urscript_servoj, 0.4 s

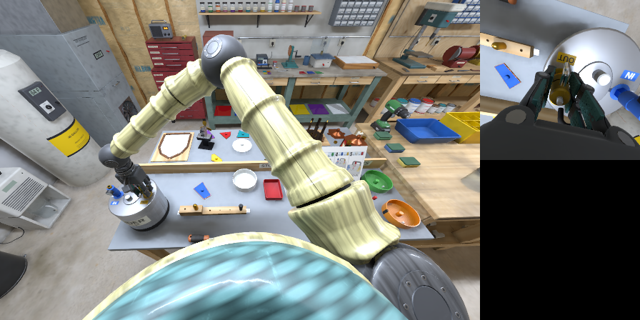R joints 111 -5 55 93 -67 -55 -75, 632 251 226, 0 0 -100, 35 93 0, 27. Torso joints 813. Base. Head -20 48. Camera 124 -27 860, 63 -23 -74, -34 -94 0
servoj([1.9313, -0.0910, 0.9652, 1.6261, -1.1703, -0.9530, -1.3039])
rq_move(193)
set_torso([0.813])
set_base([0.000, 0.000, 0.0000])
set_head([-0.3484, 0.8385])

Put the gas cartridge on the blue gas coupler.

servoj([1.9317, -0.0904, 0.9654, 1.6257, -1.1695, -0.9534, -1.3048])
rq_move(154)
set_base([0.000, 0.000, 0.0004])
set_head([-0.3458, 0.8375])
